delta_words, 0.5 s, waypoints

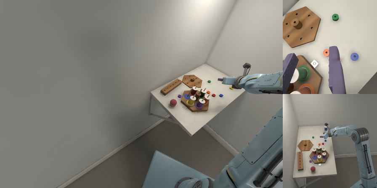R 568 478 529, 6 59 81, 100 0 -7, 51. Base. Camera 655, 0 76 65, 100 0 0

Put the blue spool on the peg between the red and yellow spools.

R right 130 down 20 away 50 tipaway 3 cw 35 tipright 1 open 1 B500500500
